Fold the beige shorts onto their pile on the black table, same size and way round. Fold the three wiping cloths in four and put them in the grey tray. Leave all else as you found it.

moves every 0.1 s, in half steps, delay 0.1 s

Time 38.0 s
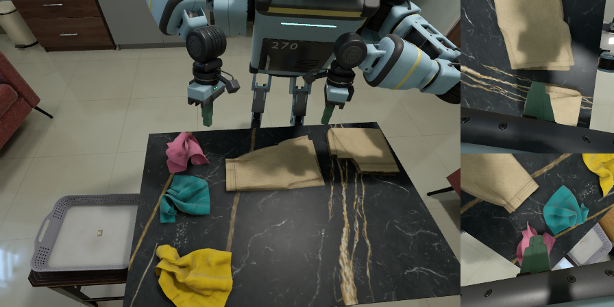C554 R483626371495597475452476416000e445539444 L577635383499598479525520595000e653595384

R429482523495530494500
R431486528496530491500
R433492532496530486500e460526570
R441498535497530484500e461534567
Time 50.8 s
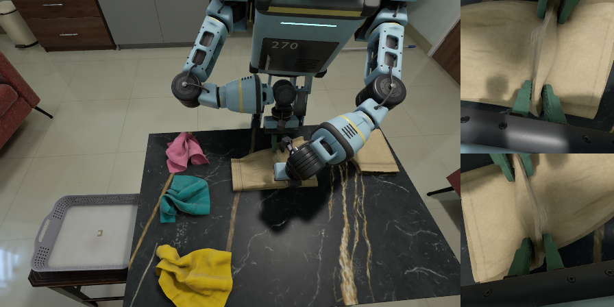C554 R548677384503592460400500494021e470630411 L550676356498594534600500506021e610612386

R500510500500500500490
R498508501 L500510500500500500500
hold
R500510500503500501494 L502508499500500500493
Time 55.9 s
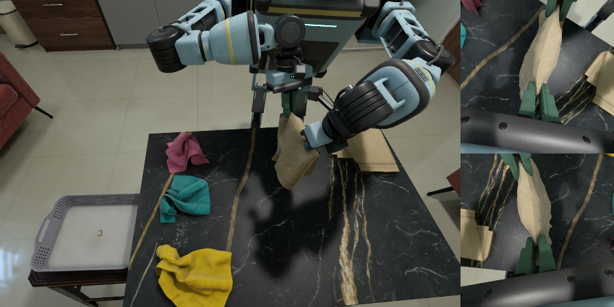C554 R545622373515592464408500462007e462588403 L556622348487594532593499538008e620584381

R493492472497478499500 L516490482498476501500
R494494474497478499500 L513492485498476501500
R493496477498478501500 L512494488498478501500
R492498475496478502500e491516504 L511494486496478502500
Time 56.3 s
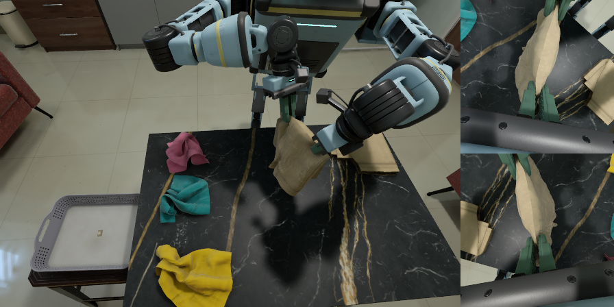C554 R544620368521592466415499447007e460588405 L559620345482594528585500553008e625584381

R494500474496478500500e495516504 L513496485496478502500
R496500473496478500500 L512496488496478500500
R495496471496478500500 L512496488496478500500
R494500474496478500500 L510500489496478502500
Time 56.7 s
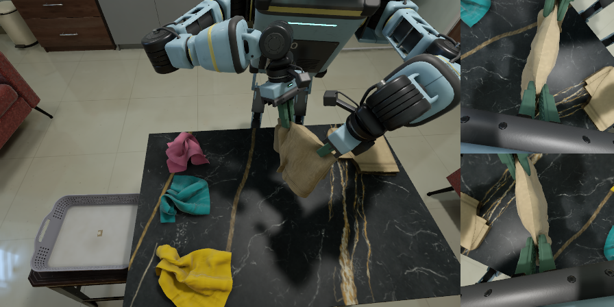C554 R543620362526591467425497434007e459591406 L562619342477595522575503566008e630583380

R494498474496478500500 L509496487496478502500
R496498473496478500500 L510496489496478502500
R496498473496478500500 L510498489496478502500
R496498473496478502500 L510500489496478502500
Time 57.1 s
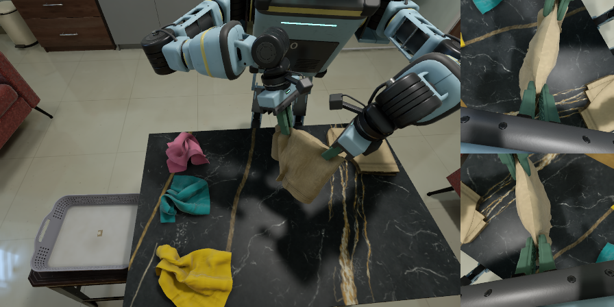C554 R542620356531590469437495423007e458592406 L564618339473595515563505577008e635583381

R496500473496478502500 L507500488497478499500
R495500471494478501500 L506498488496478500500
R495500471492478502500 L504498489495478503500
R498498472492480502500 L506500488493480503500
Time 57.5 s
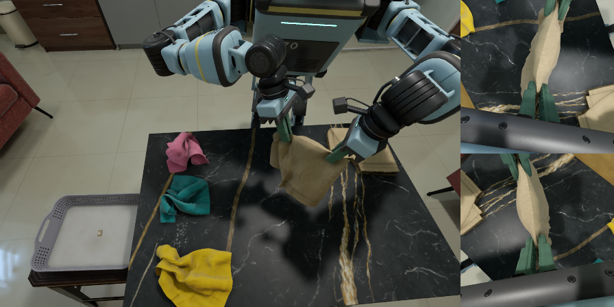C554 R541620350535589471451491413007e459593405 L565618337471595508550508586008e639584381

R498498472492480502500 L504500489491480504500
R495500471490480502500 L503500488490480502500
R494500469490480502500 L503500488490480502500
R496500469490480502500 L504498489490480502500
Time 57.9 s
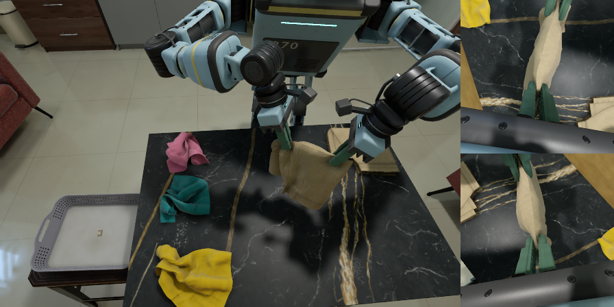C554 R540620344537588471464485408007e461593404 L566618334468595497537515592008e643584381

R499498470490480502500 L504498489491478504500
R500498471491480504500 L504500489491480504500
R498500472491482504500 L504502489493480503500
R498500472492484502500 L502500490493482503500
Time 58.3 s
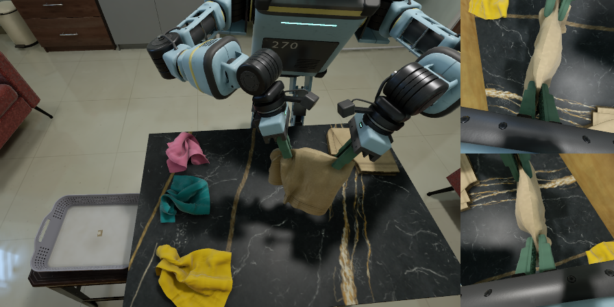C554 R539620337539588471479478405007e463593403 L567618332467593486522522595008e647584382

R499500479494486501500 L501500493494486501500
R498498487494490501500 L500500496496490500500
hold
R499500498 L500498500
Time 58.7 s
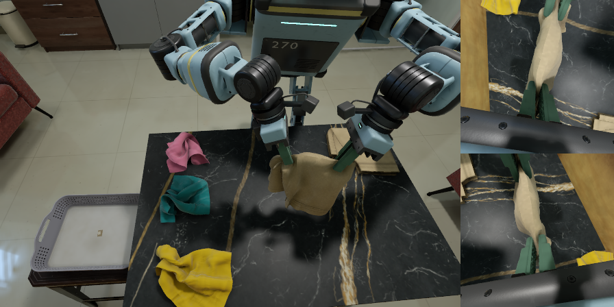C554 R539620334540587471486474404007e464593402 L567618331468593481515525596007e648584382

hold
hold
hold
hold
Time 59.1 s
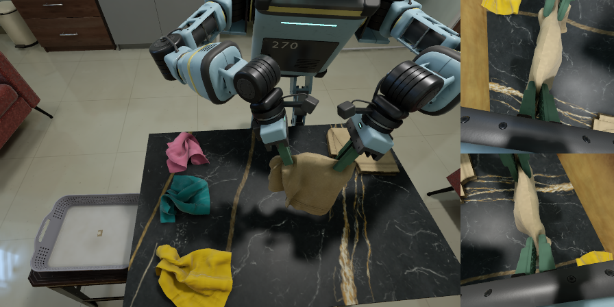C554 R539620334540587471485474404007e464593402 L567618331468593481515525596007e648584382

B498501501
B494506503
B489512506
B484519509
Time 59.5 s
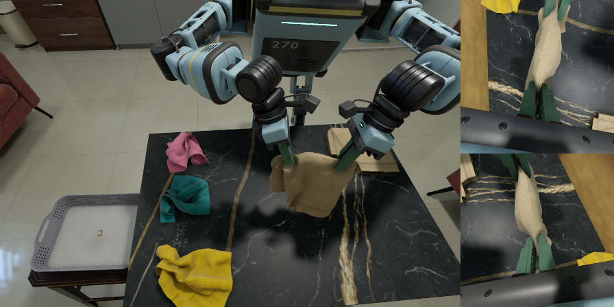C554 R542620335541587471486475404007e468593404 L570619333468593481514525596007e651584385

B479524512
B475528514
B472531516
B469533517
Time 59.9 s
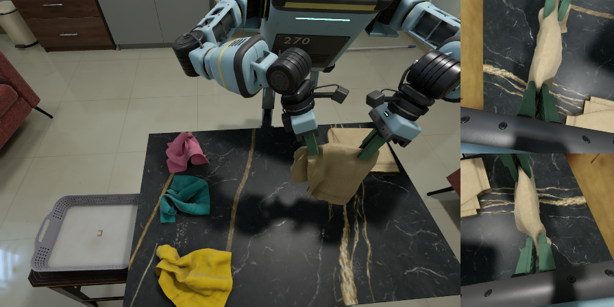C554 R562620344542587473490474404007e483593409 L589618342469593479510525596007e668584398

B468535518
B468535518
B469534518
B471532517
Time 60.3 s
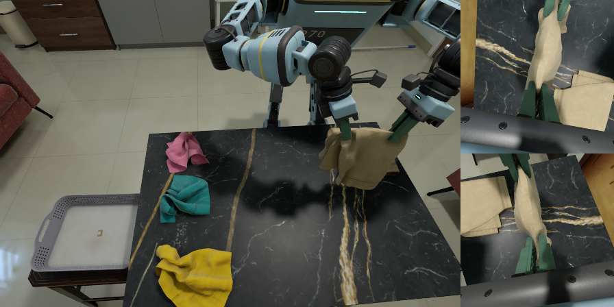C554 R586620356543587475495474403007e504593417 L613618356470593477505525597007e689584416

B474529515
B478525512
B482520510
B487514507
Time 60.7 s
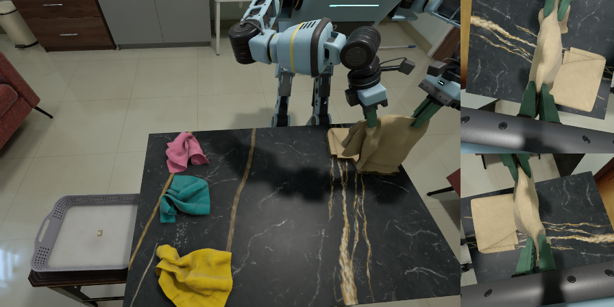C554 R603620366544587476499474403007e519593423 L630618367471593476501525597007e703584430

B493508504
hold
hold
hold
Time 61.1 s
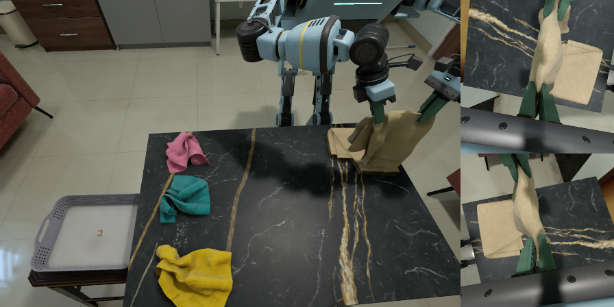C554 R606620368544587477500474403007e521593424 L633618369471593476501525597007e706584432

hold
hold
hold
hold
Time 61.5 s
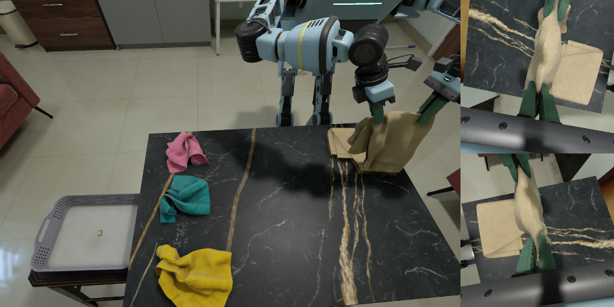C554 R605620368544587477500474403007e521593424 L633618369471593476501525597007e706584432

hold
hold
hold
hold
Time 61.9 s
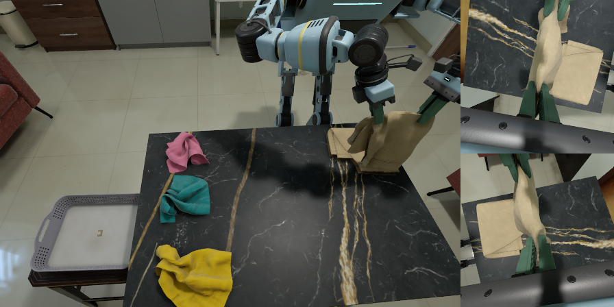C554 R606620368544587477500474403007e521593424 L633618369471593476501525597007e706584432

hold
hold
hold
hold
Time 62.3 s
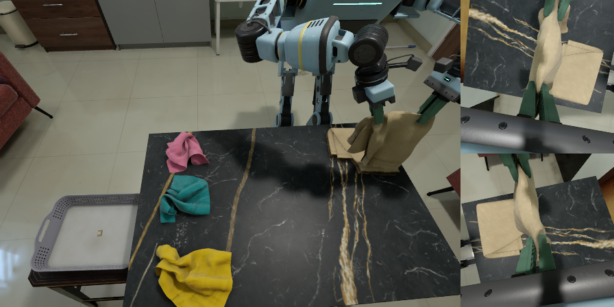C554 R606620368544587477500474403007e521593424 L633618369471593476501525597007e706584432

hold
hold
hold
hold
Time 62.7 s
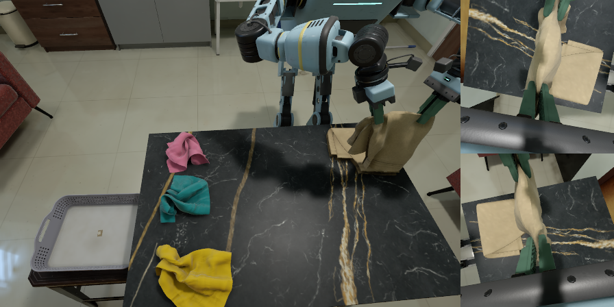C554 R606620368544587477500474403007e521593424 L633618369471593476501525597007e706584432

hold
hold
hold
hold
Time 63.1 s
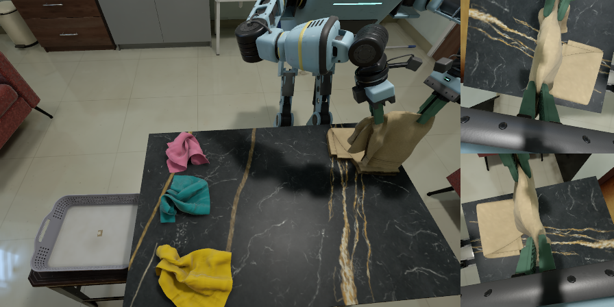C554 R606620368544587477500474403007e521593424 L633618369471593476501525597007e706584432

hold
hold
hold
hold
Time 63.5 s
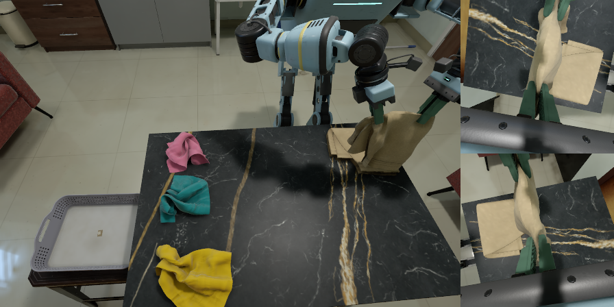C554 R606620368544587477500474403007e521593424 L633618369471593476501525597007e706584432

hold
hold
hold
hold
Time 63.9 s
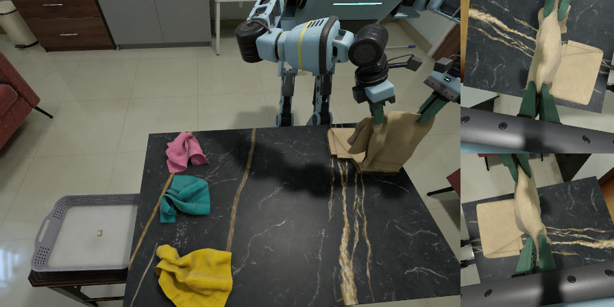C554 R606620368544587477500474403007e521593424 L633618369471593476501525597007e706584432

hold
hold
hold
hold
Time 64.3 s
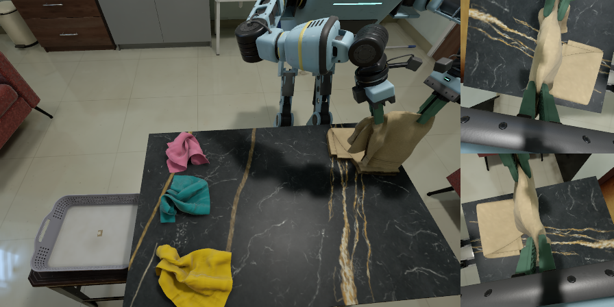C554 R606620368544587477500474403007e521593424 L633618369471593476501525597007e706584432

hold
hold
hold
hold
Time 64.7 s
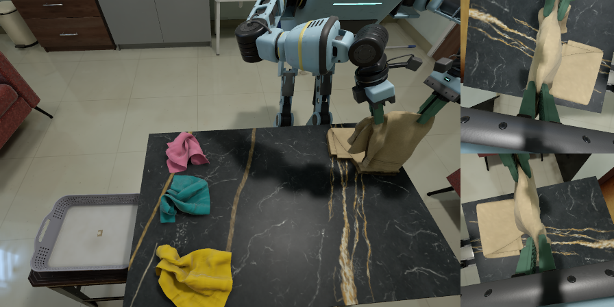C554 R605620368544587477500474403007e521593424 L633618369471593476501525597007e706584432

hold
hold
hold
hold
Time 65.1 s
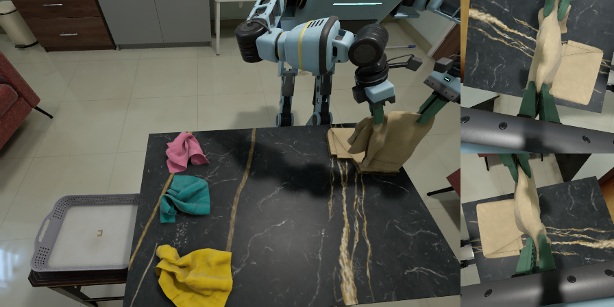C554 R605620368544587477500474403007e521593424 L633618369471593476501525597007e706584432

hold
R502504493 L502504493
R506508484498500501500 L506508484498500501500
R510516472496500499500 L510516472496500499500
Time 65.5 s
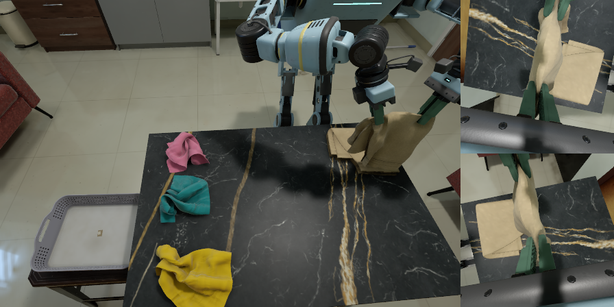C554 R606621366544587476500474403007e522594424 L633619367471593476501525597007e705584432

R512522465494500500500 L512522465494500500500
R512526465494500500500 L512526465494498500500
R512526469493500498500 L512526471492498500500
R512528478493500498500 L510528478491500498500
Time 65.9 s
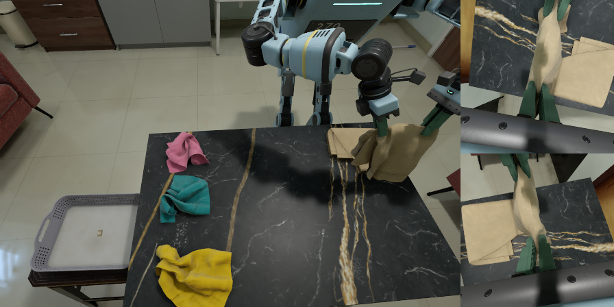C554 R609626359545585473500470405007e527596423 L636624360471591471500530595007e704587431

R510528484492500500500 L510528484491500498500
R508528491490500501500 L508528491491500498500
R506528500487500500500 L506528500489500499500
R503530510485500498500 L505530511485500500500
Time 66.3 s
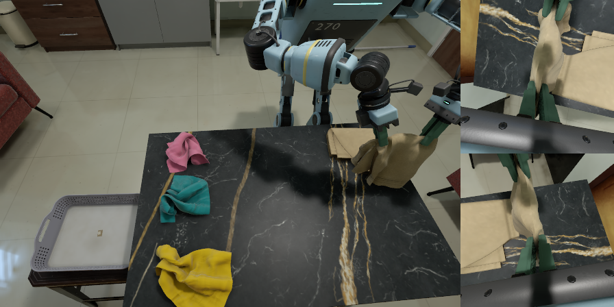C554 R610632357545583467500463407007e527600423 L638631358472590465501536593007e707591432

R503530518485500498500 L504530520484500501500
R503528524485500498500 L504528526483500499500
R500528527483500499500 L502528529485500498500
R498526528485500498500 L500524529485500500500
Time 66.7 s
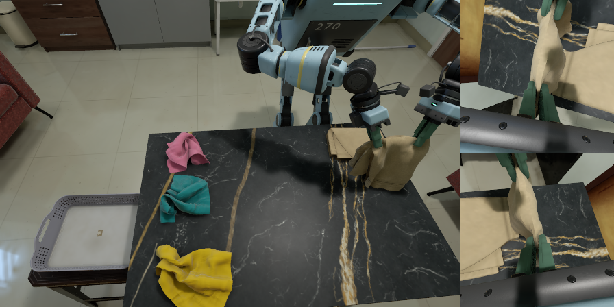C554 R611639362546578457500452412007e521605426 L639637363472585455501547588007e714595436

R498524528487500500500 L499524530487500500500
R498522528487500500500 L499522530487500500500
R499520530487500500500 L497522530487500500500
R497522530487502500500 L497522532487500500500
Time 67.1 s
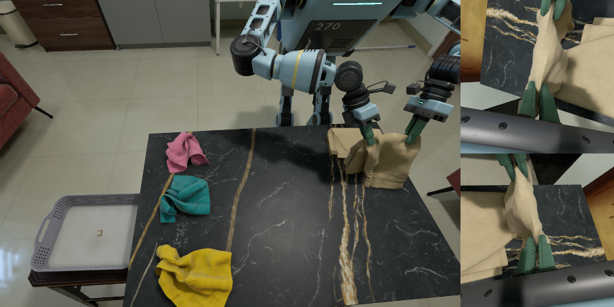C554 R611643368546573450499444417007e516609429 L638642370472580447501556583007e719599439

R499520530487502500500 L497520532487500500500
R499522532489500499500 L499520530491500498500
R497522530 L499520530493500498500
R497522530496500499500 L497522532494500500500
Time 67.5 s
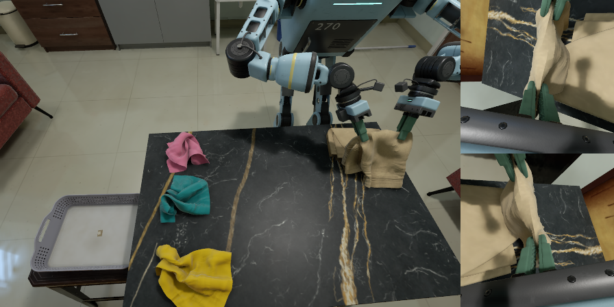C554 R610648375546569445499438421007e513614433 L638646377473576441502561579007e722602442

R499522532494500500500 L498522534e509512510
R499522532 L499522532496500499500e507512508
R497522532496500501500 L499520532496500499500e507512508
R497522532496500499500 L497522532496500499500
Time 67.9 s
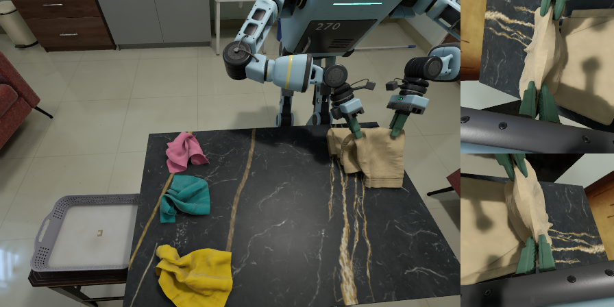C554 R610652382546567442499436424007e510618435 L637651384473574439502564577007e724605444

R497524532496500499500 L497522532496500499500
R497522532496500501500 L497522532496500499500
R497522532e493512511 L498522534
R499522532498500501500 L498524534498500501500
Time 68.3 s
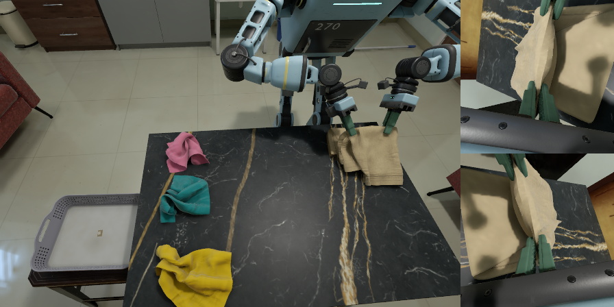C554 R609657389546566441499434425007e508622439 L637656391474573437502566575007e726610446

R499524532 L497524532
R498524534 L499522532
R498524534 L498522534
R497522532 L497522532
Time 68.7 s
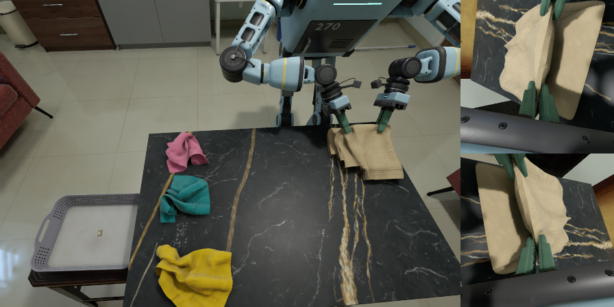C554 R609662396547565440499433426007e507626442 L637661398473572436502566575007e726614449

R498522528 L497522530
R498516521 L498516521
R500510515 L498510515
hold
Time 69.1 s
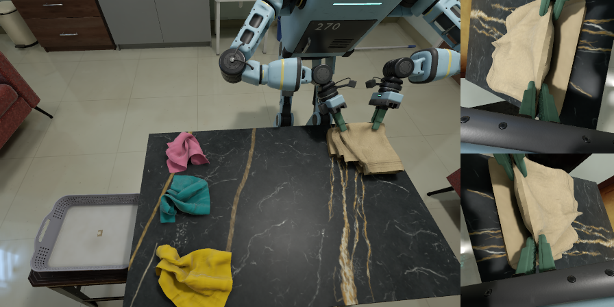C554 R609666401547565440499433426007e507629444 L636664403473573436502566575007e727617450

hold
hold
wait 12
R498500501
hold
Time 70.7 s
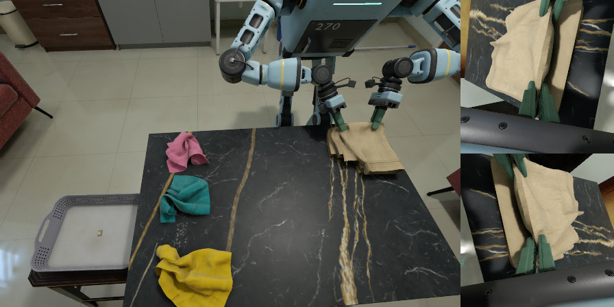C554 R609666401547565440499433426007e506629444 L636664403473573437502566575007e727617450

hold
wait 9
R501500502 L501500502
R499500504 L499500504
R498502507 L500502506
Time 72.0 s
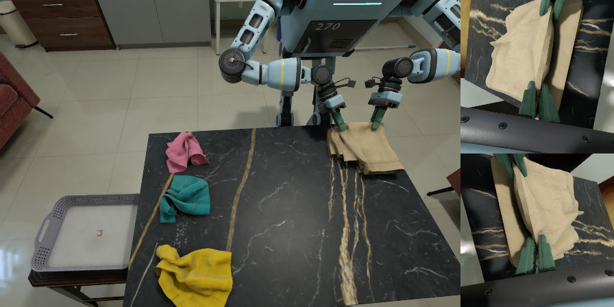C554 R609666402547565441499433426007e506629444 L636664403473573437502566575007e727617450

R498502509e501522516 L498502509
R503500510e509562543 L499502511
R497502511e516588568 L497502511
R492504507e511564555 L498502509
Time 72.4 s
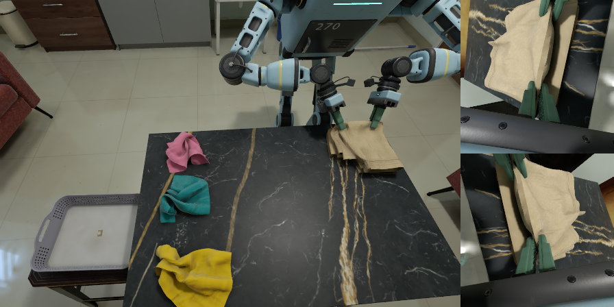C554 R609666404547566441499433425007e508640453 L636665405474573436502566575007e727618451

Re504526526 L498500507
R498500501
hold
hold
